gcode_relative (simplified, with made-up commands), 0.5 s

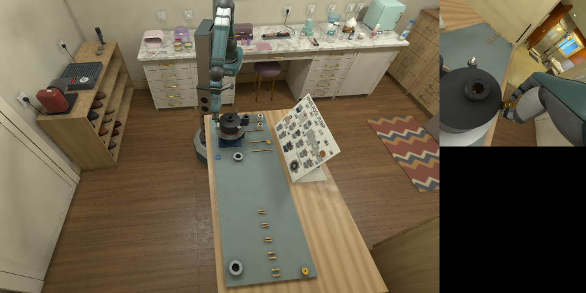R 110 -592 1074, 0 0 -100, 6 -100 0, 10, tips 16 29 125, 15 64 126, 7 44 72. Base. Camera 317 -1447 1921, -14 61 -78, 98 21 0

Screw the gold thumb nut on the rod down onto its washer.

G91 G1 X0.0 Y0.0 Z0.0 A0.0 B0.0 C0.0 S12.0
M100 (thumb) -16.7 -6.8 2.1
M100 (index) 12.1 6.0 2.0
